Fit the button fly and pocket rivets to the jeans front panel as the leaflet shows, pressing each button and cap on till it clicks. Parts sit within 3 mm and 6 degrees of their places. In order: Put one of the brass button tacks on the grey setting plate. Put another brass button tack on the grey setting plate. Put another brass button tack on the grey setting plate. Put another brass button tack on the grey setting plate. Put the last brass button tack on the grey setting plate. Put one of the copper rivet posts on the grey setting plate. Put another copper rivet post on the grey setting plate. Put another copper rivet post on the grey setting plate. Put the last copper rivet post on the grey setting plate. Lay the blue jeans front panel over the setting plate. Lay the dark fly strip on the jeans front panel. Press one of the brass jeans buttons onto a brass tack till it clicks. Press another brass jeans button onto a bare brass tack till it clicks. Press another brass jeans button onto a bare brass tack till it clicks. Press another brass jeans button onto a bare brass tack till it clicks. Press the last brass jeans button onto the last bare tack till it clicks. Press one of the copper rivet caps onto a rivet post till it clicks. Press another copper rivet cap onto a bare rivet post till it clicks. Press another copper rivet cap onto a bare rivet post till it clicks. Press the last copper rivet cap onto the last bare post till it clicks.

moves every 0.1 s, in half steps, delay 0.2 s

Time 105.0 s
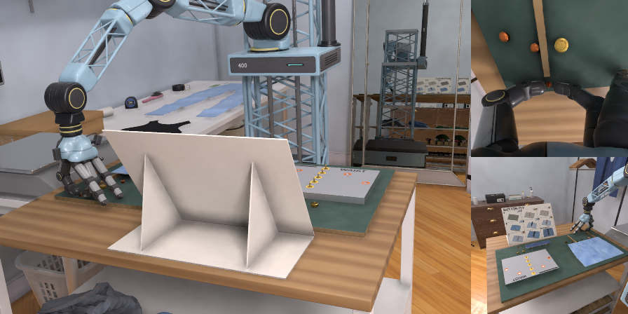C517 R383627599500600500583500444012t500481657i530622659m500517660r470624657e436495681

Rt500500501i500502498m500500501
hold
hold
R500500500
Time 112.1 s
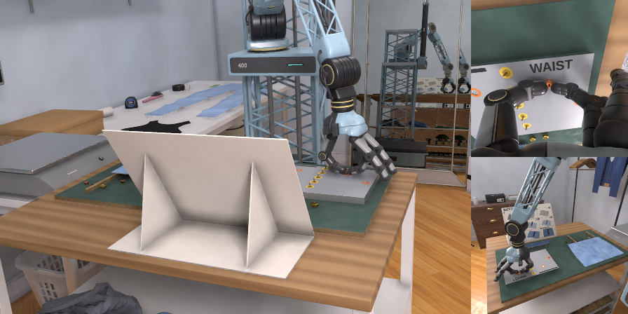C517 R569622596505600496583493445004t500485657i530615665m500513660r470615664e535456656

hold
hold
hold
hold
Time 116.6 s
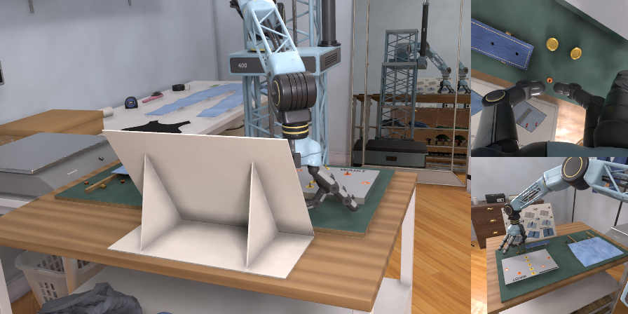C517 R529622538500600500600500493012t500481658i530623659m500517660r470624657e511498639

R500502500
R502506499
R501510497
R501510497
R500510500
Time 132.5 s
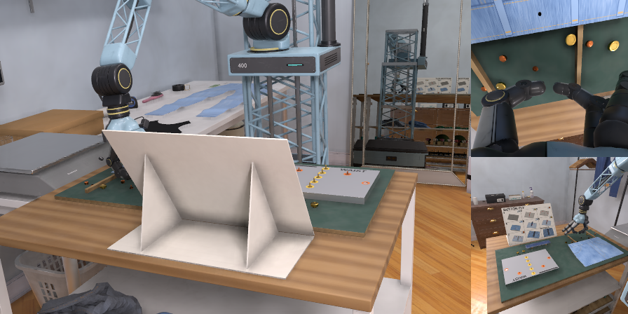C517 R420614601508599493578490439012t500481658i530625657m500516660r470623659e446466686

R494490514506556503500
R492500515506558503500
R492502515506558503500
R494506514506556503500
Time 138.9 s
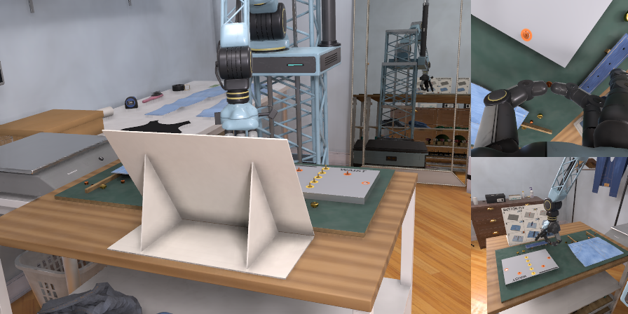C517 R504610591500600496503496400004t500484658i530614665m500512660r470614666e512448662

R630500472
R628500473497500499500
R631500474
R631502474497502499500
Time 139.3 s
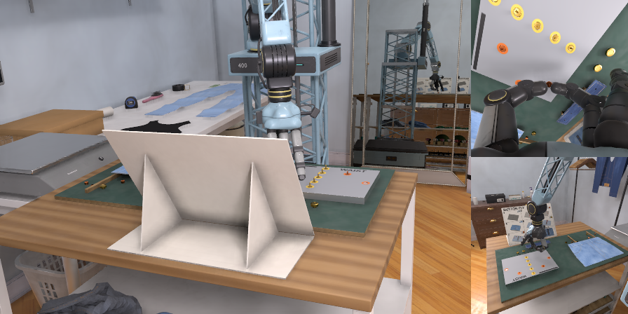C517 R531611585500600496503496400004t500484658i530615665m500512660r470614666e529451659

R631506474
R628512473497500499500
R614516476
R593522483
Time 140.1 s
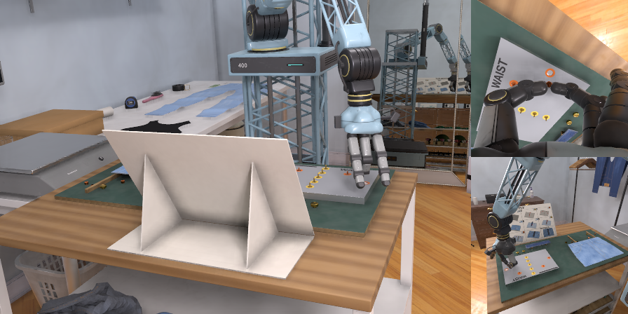C517 R576616576500600494502494400004t500484658i530615665m500512660r470614666e555462655

hold
hold
hold
hold
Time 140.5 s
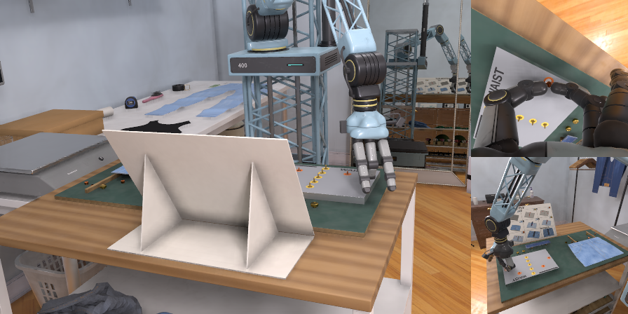C517 R577618576500600494502494400004t500484658i530615665m500512660r470614666e556463655

hold
R497500499
R496504500
R496508500
R496510500
R497510499
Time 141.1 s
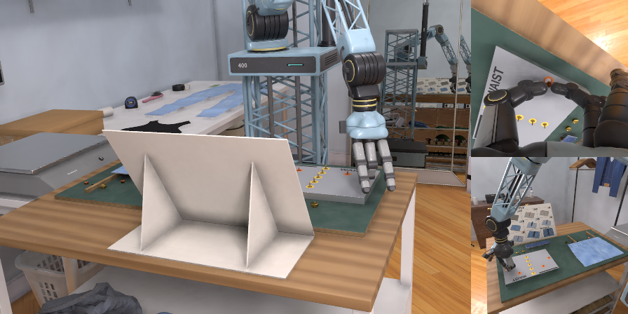C517 R577619576500600494502494400004t500484658i530615665m500512660r470614666e555463655

R500508500
R501506502
R501506502
R498508501
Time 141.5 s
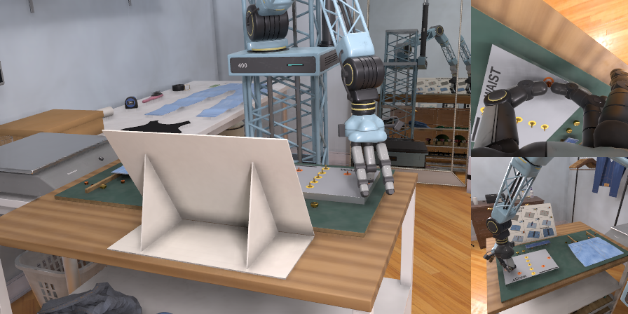C517 R577621576500600494502494400004t500484658i530615665m500512660r470614666e555464654

R500508500
R500506500
R500500500
hold
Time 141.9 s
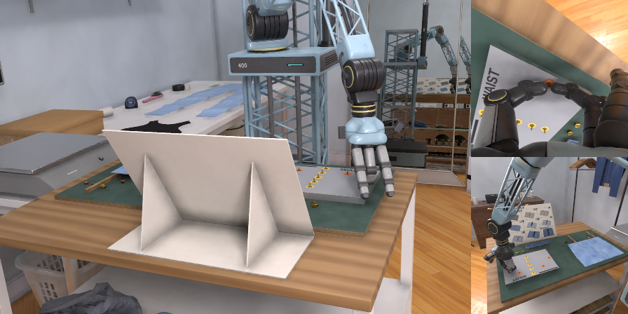C517 R577622576500600494502494400004t500484657i530615665m500512660r470614666e556465653

hold
hold
hold
hold
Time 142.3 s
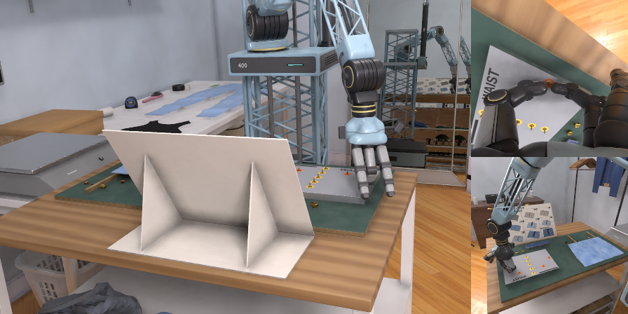C517 R577622576500600494502494400004t500484657i530615665m500512660r470614666e555465653

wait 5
R499498503
hold
hold
hold
R500500500
Rt500501500r500504497
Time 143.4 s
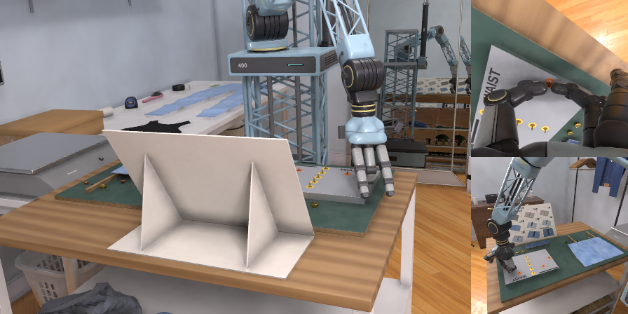C517 R576622576500600494502494400004t500484657i530615665m500512660r470614666e555465654

R500500500t500501500m500499500r500502499
Rt500499500m500501500r500499500
Rr500498501
R500500500t500498500m500502500r500498502
Rt500498500m500502500r500501500
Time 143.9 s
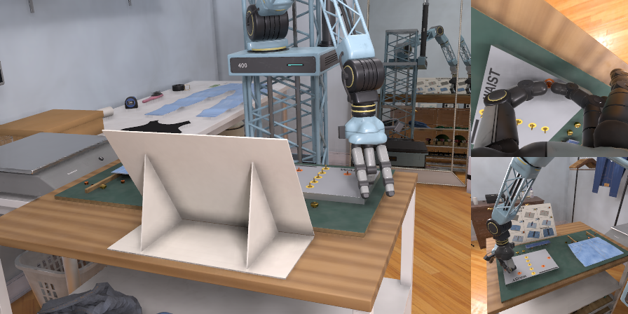C517 R577622576500600494502494400005t500484658i530615665m500512660r470614666e556465654

Rt500497500m500503500
Rt500497500
Rt500497500
hold
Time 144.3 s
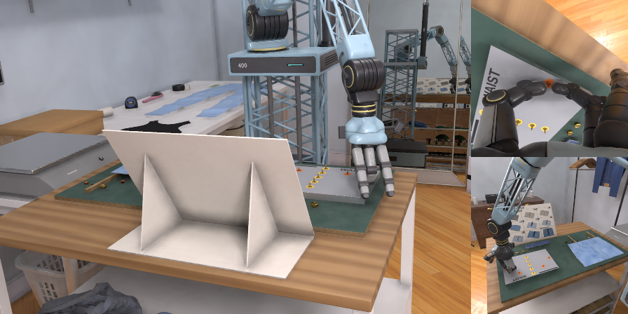C517 R577622576500600494502494400011t500481657i530615665m500516660r470614666e556465654

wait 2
R500496500
R500490500
R500484500t500501500i500503498m500501500r500504497
R497478504i500506495r500507494
R486468512i500507494
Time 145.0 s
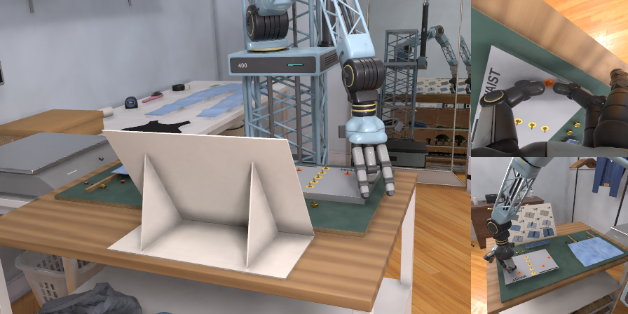C517 R577620576500600494502494400013t500480657i530615665m500516660r470614666e555464654

R468460526500496500500i500506495r500505496
R444464548501486502500t500501501i500504497r500509492
R423472568501476502500i500503498r500508493
R405482581500472500500r500505496
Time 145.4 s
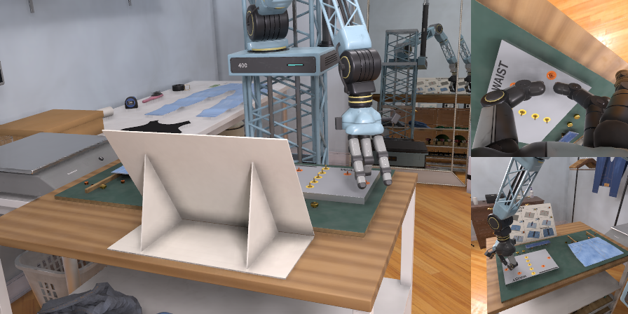C517 R572614580500600493505493400013t500481657i530623659m500517661r470618663e551455658

R397488588502472499500r500504496
R393494590503472501500r500502498
R396498591503470501500
R396500591503472501500
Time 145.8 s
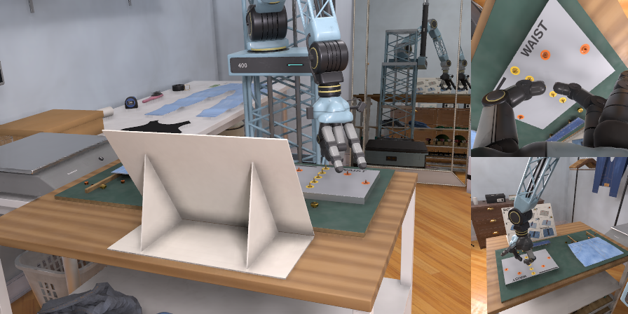C517 R553610596501600493524493403012t500481658i530625657m500517661r470624658e535444665

R394500591502472499500
R393500590502472499500
R393500590503472501500
R395500589501472502500
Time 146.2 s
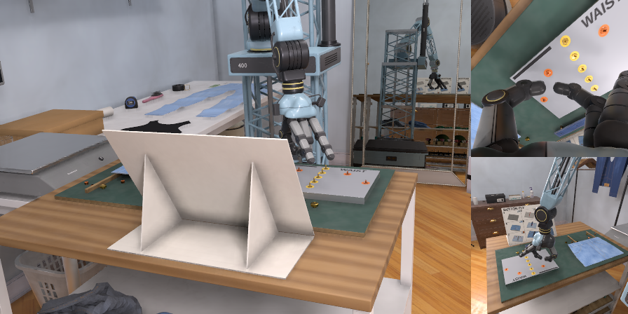C517 R531610615503600494544494411012t500481658i530625657m500517661r470625657e517437672

R396500591501472502500
R397500588503474501500
R399500587503474501500
R401500583502474499500
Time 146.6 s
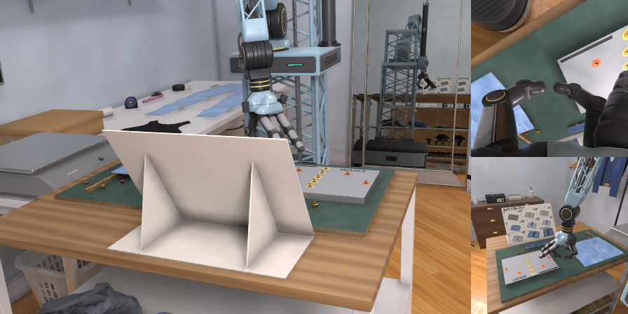C517 R509610634503600495562494422012t500481658i530625657m500517661r470625657e499433681

R403500582500474500500
R403502582501476502500e432492551
R406502583501476502500e444494548
R406506583503474501500e441498547
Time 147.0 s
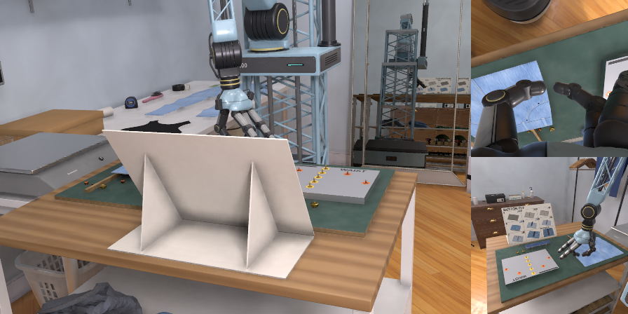C517 R489610651504600495576494435012t500481658i530625657m500517661r470625657e482431692

R401514583503472501500
R408528578501474502500
R425538564501480502500
R447542546501486502500
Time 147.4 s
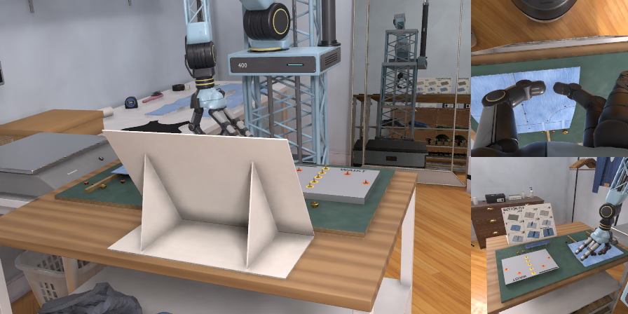C517 R469612668505600497587495451012t500481658i530625657m500517661r470625657e468432702

R470538525
R488526511
R497514504
R499506498
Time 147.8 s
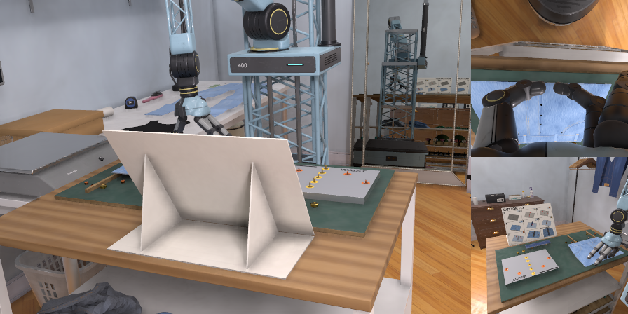C517 R460620677505600498591495459012t500481658i530625657m500517661r470625657e460438701

hold
hold
hold
hold
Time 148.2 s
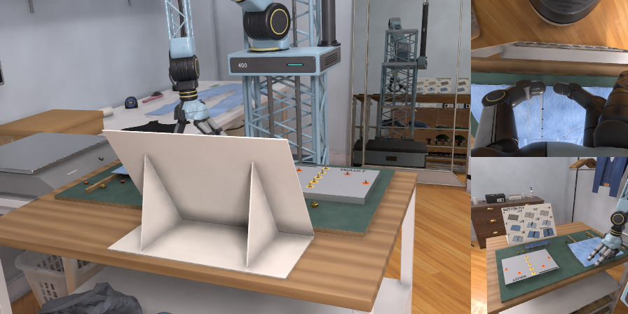C517 R459622677504600498591495459012t500481658i530625657m500517661r470625657e460439700

hold
R500502500
R502506499
R502512499501500497500
R502512499
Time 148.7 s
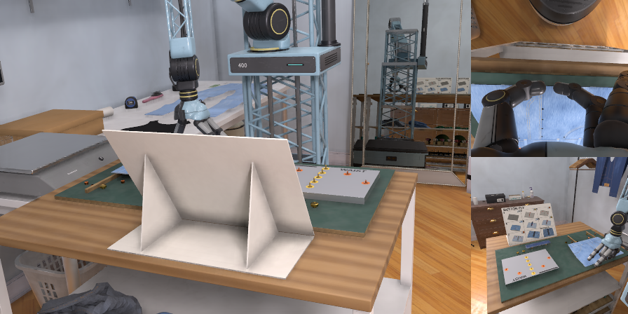C517 R459622677504600498591495459012t500481658i530625657m500517661r470625657e461439699

R500512500
R502510499
R502512499
R498510501
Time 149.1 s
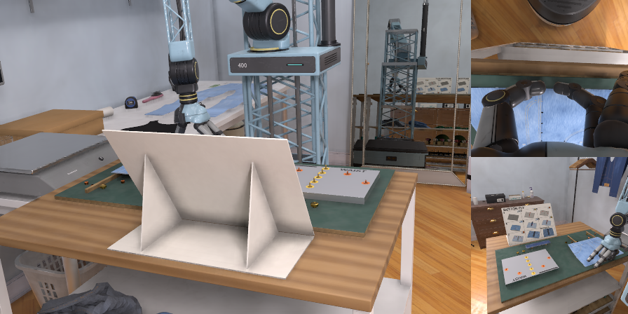C517 R460625676505600498591494459012t500481658i530625657m500517661r470625657e459441698

R500510500
R500500500
R502498499
hold
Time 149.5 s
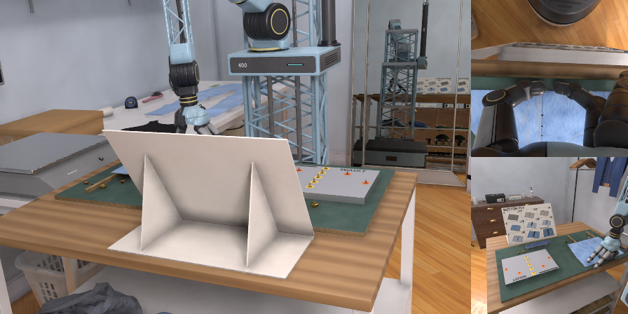C517 R459626676505600498591495459011t500482657i530625657m500517661r470625657e459442697

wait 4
R500498500t500499500
R497498495
R494500488
R489500479
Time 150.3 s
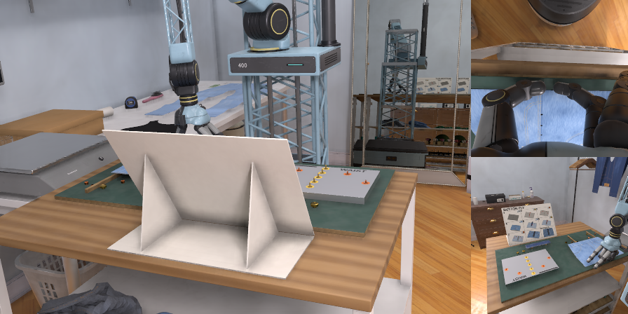C517 R459625676505600498591495459012t500481658i530625657m500517661r470625657e459442697

R486500469
R482500462t500501500
R482500462
R482498462
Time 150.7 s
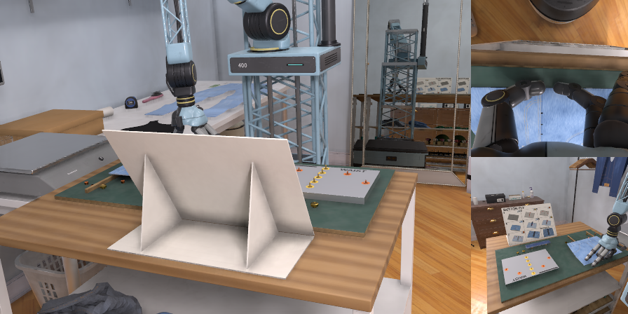C517 R457626670505600498591495458013t500481658i530625657m500517661r470625657e457444698

R484498465
R491500478
R496500493
R502494504
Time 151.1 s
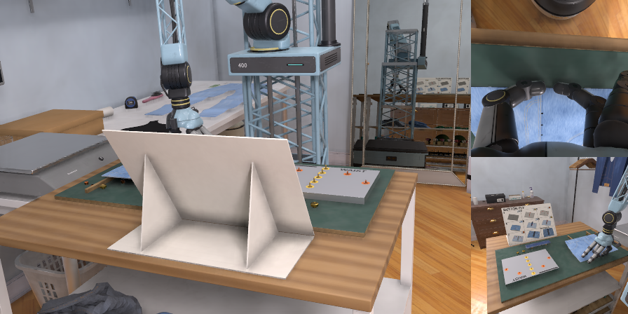C517 R454626664505600498591495458012t500482658i530625657m500517661r470625657e455445698

R504484507
R504468507
R503458505
R500468504
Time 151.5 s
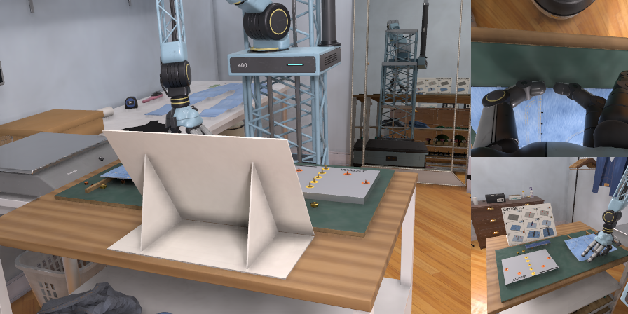C517 R454622664505600498591494459012t500482658i530625657m500517661r470625657e456442700

hold
hold
hold
R496476493
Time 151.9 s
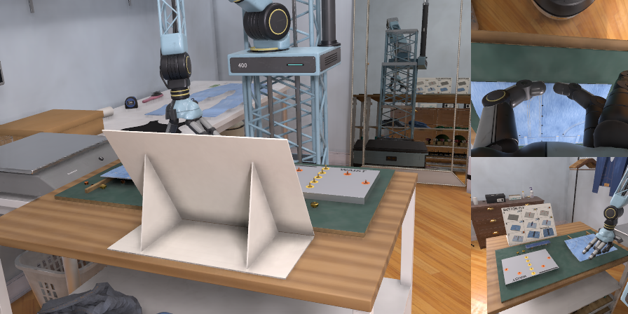C517 R454618665505600498591495459012t500482658i530625657m500517661r470625657e456439703

R492454484
R486446473
R482456466
R486476473
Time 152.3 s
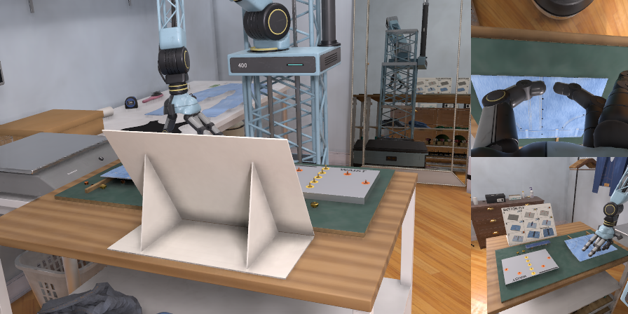C517 R453611662505600498591495459012t500482658i530625657m500517661r470625657e458435709

hold
hold
hold
Rt500499500
Rt500491508i500495504m500508507r500495504
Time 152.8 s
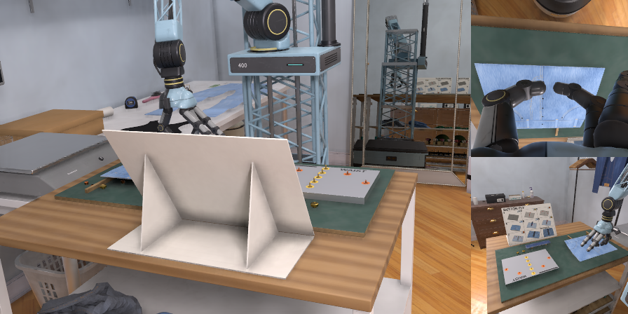C517 R451608659505600498591494459012t500482658i530625657m500517661r470625657e457435710

R500498500t500471519i500486511m500531519r500485512
Rt500444520i500478515m500550519r500474517
Rt500439510i500474515m500556509r500472516
Ri500479511m500538500r500480510
Rt500478496
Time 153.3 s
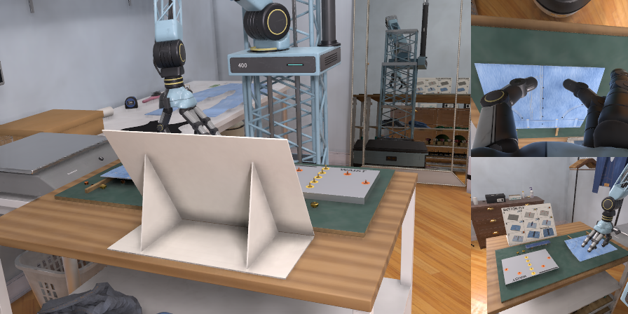C517 R451608659505600498591494459090t500444680i530607670m500557681r470605671e457435710

Rt500489496i500495502m500512497
Rt500494498
Rt500498499i500498500m500500499r500498500
R499490498t500503500i500495500m500493500r500494500
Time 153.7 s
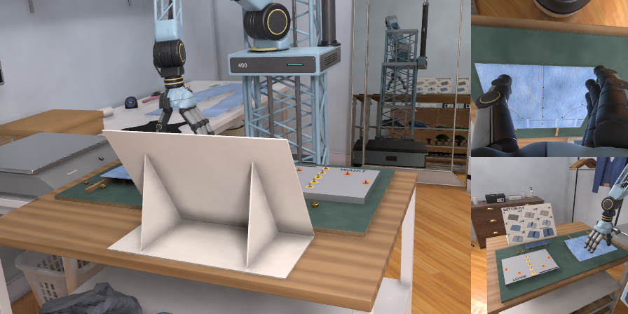C517 R451608659505600498591494459152t500411677i530591678m500588679r470591678e457435710

R497480495t500508500i500492500m500490500r500492500
R493474488502508504500t500510500i500490500m500490500r500490500
R491478482503516505500t500510500i500490500m500490500r500490500
R491482475505522509500t500508500i500490500m500490500r500490500
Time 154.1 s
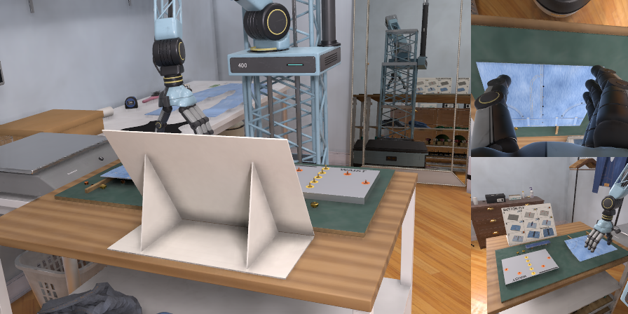C517 R451605658505600498591495458141t500415677i530583678m500580678r470583678e459433711

R489486474505524509500t500507500i500490500m500490500r500490500
R488488472506524511500t500506499i500490500m500489500r500490500
R488494473507526510500t500506499i500489500m500489500r500489500
R487496471507526510500t500507499i500489500m500489500r500489500
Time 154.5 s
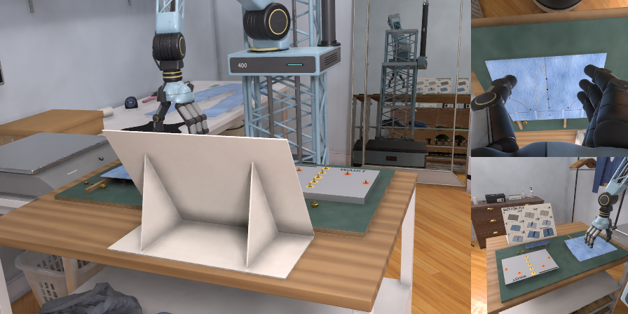C517 R448602653499600501583501444119t500425677i530570678m500567678r470570678e467431705

R487498471506526508500t500508500i500489500m500489500r500489500
R485498472508526507500t500509500i500489500m500489500r500489500
R485500472509524509500t500510500i500489500m500489500r500489500
R486500469509524509500t500510500i500489500m500489500r500489500
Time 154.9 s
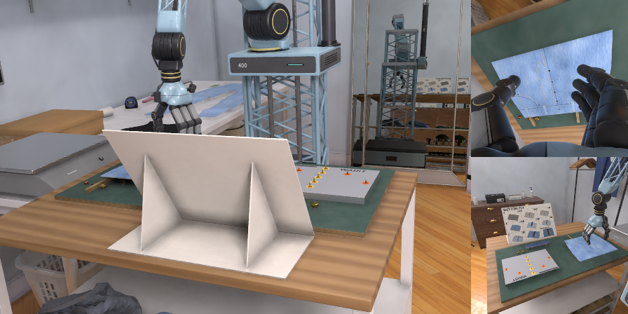C517 R445601647494600506571509430097t500433676i530556678m500554678r470556678e472432697

R487500471508526507500t500510500i500489500m500489500r500489500
R485500472508526507500t500510500i500489500m500488500r500488500
R484500470510524506500t500510500i500488500m500488500r500488500
R486500469510524506500t500510500i500488500m500488500r500488500
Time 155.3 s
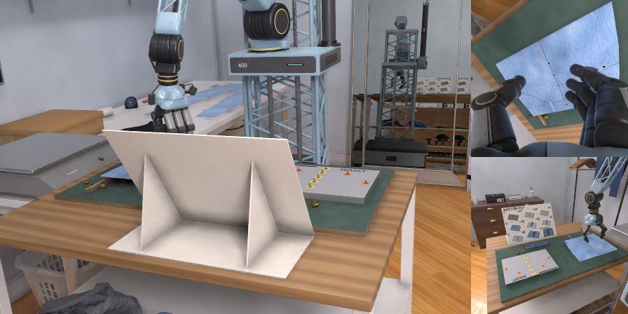C517 R442601641491599514556517419073t500444676i530543678m500540678r470543678e476436689

R486500469510526506500t500511500i500489500m500494500r500489500
R484500470510526506500t500512500i500494500m500496500r500495500
R484502470509526504500t500512500i500496500r500496500
R484502470511526503500t500512500
